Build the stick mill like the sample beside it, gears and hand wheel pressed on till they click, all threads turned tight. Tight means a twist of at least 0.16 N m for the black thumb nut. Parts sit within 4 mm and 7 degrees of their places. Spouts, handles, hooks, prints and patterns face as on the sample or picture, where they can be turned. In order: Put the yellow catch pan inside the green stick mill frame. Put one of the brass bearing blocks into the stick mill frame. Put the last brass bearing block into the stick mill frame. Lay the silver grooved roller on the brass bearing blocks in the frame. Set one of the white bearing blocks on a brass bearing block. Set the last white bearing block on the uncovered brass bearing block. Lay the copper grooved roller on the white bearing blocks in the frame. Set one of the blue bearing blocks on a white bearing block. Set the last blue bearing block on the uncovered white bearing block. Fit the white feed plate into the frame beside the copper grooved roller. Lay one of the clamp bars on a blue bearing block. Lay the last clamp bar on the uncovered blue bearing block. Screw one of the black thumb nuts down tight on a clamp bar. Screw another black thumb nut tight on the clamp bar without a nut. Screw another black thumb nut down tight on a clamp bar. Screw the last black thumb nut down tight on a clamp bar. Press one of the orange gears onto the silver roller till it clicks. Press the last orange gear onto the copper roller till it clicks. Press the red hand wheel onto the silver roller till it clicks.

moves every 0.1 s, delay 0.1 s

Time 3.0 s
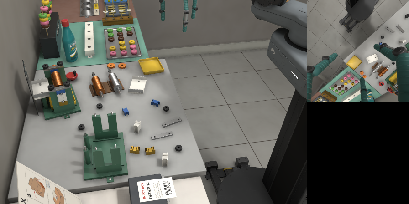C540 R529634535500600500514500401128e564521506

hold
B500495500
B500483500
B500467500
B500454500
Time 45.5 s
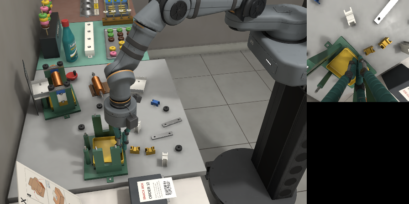C540 R474698429494600499599506515006e512581451

hold
hold
hold
R500504500501500498500
R500503500501500496512
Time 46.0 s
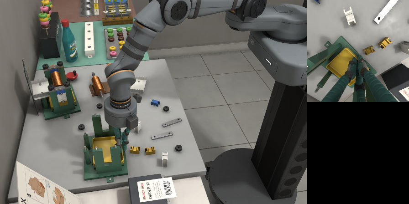C540 R474698429494600498599506515006e512581451

R500502500
hold
hold
hold
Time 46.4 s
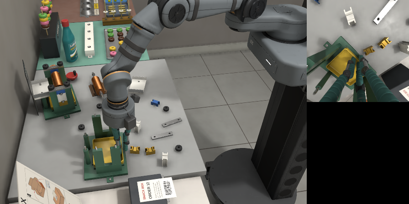C540 R474699429498600499599502515018e512583451

hold
R500495500500501500500
R500490500500502500500
R502485500498507502500
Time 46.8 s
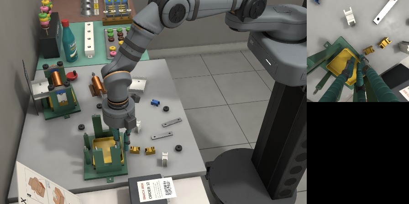C540 R474698429498600499599502515018e512582451

R505483500496514503522
R507485500493523505500
R508489501491530507500
R507494501493526506500
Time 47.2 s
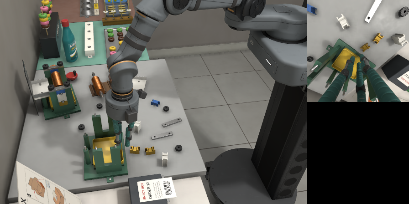C540 R476691429492600494599508494024e515573454

R505497501495518504500
R503500500496515503500
R502500501497514503500
R503499500497514504500
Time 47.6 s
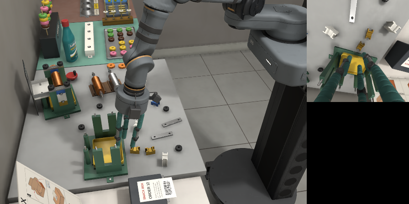C540 R478690429481598490591514462040e518567454

R504499500497514504500
R505499501497515504500
R504498503498516505500e524511514
R504498501498516505500e522510509
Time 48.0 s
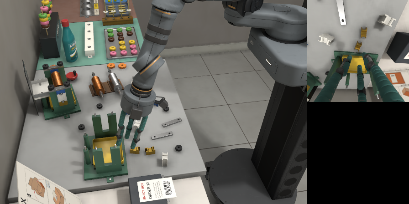C540 R480689430473596491580517443040e523568457

R505499498497515505500e519509505
R505499499497517506500
R505498501497522508500
R507498503497525509500
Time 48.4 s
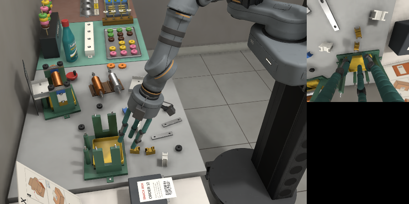C540 R481688430463593495562521425040e533572459

R506498501498520507500
R504499500499513505500
R501500500499506502500
hold
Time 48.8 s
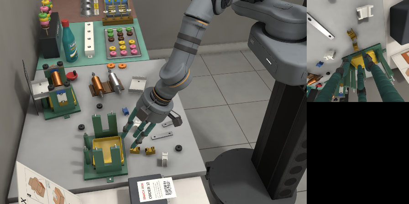C540 R484688431454588505535524409040e542578458

R500500500500500500500
hold
hold
hold
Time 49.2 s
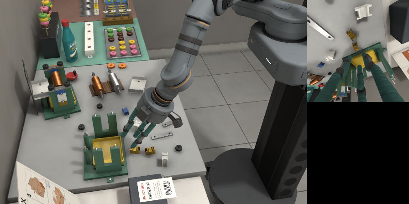C540 R484688431453588505533523409040e542578458

hold
R500502500500500500496
R500505500
R500509500
R500512500500499500500
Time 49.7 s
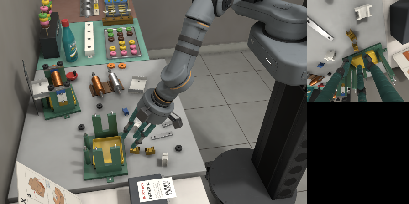C540 R484689431453588505534523409036e542579458

R500516500
R501518500
R501516500
R500513500
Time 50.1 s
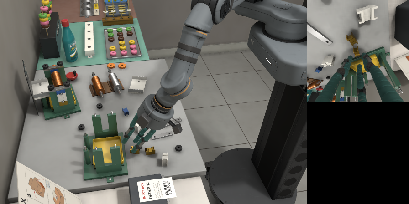C540 R484695431453588505534524409036e541584457

R500509500
R500505500
hold
hold
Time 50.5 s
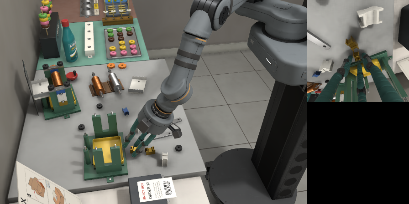C540 R484700431453588505534523409036e541588457

R500500500500500500484
hold
hold
hold
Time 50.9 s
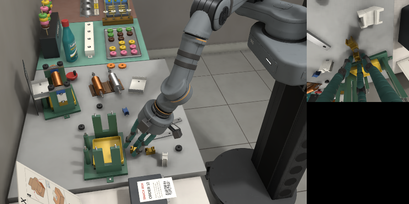C540 R484700431453588505534523409032e541588457

hold
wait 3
R500496500
R500491500
R498481498500499499500
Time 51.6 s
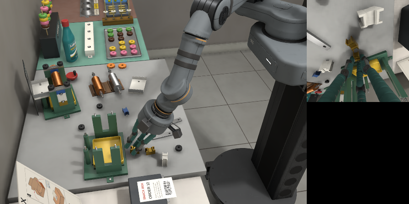C540 R484699431453588505534523409022e541588457

R496471495500498499500
R492461490500496500500
R488454486500494500500
R483452481500493500500
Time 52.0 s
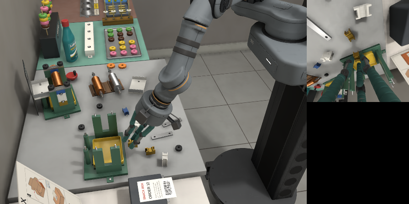C540 R483690429454589504537523410022e541577458

R480454477501492500500
R477461472501491500500
R475470470500491500500
R476485472500492500500
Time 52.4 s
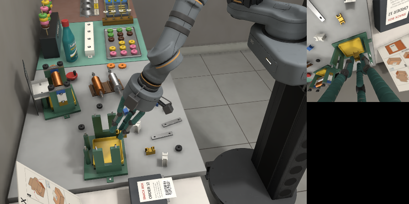C540 R474667419454589498549523416022e537564456

R479499476500493501500
R486508483
R492512491500498501500
R497510498
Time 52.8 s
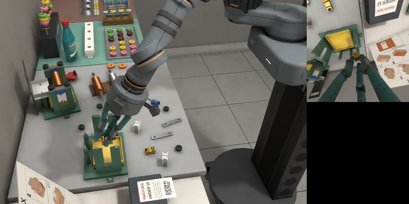C540 R465665409454589493556523421022e531565450

R499506500
R500503500
hold
hold
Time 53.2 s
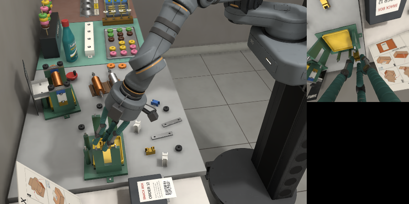C540 R464668408454588493557524421022e530568449

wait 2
R500500500
R500501500
R501502500499501500500
R501503500
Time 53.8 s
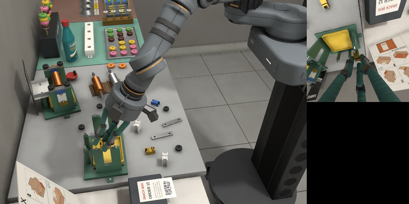C540 R464669408454588493557524421022e530568449

R500504501
R500505501
R500505500
R500504500
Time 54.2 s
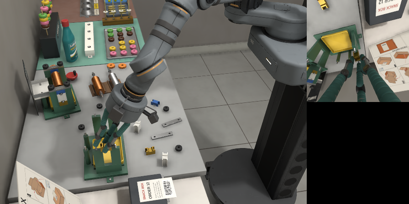C540 R464670408454588493556523421022e530570449

hold
hold
hold
R501500501497507499500
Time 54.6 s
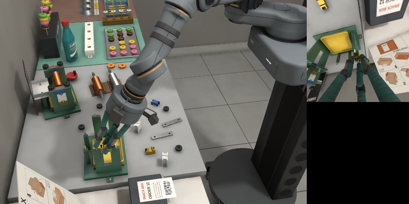C540 R464672408454588493556523421022e530570449

R501500501493513499500
R502500501492515499500
R502501501491516498497
R502501501491517498500
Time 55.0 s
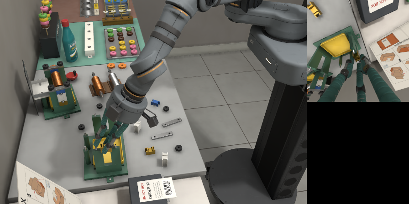C540 R464672408453588492541514410023e530571450

R502501501491518498500
R503501501491518498505
R503501501492518498500
R503502501494514499500
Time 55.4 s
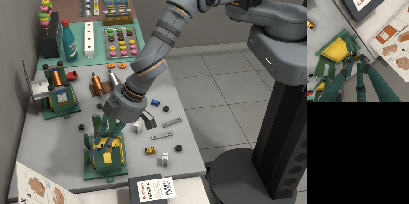C540 R464672409454588491522502402025e531572452

R504504500497509499510
R503507500
R503511500499505499500
R501509499500501500500
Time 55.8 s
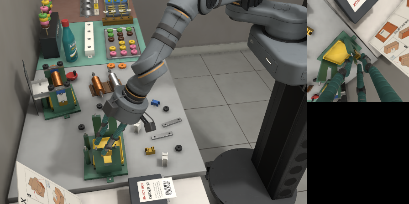C540 R465673409454588492515499401031e531574452

R500508501
R500506500500500500490
hold
hold
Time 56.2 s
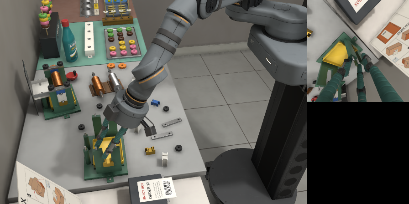C540 R465677409453588492515499401033e531577451

hold
hold
hold
R500503500
R500507500501499500500
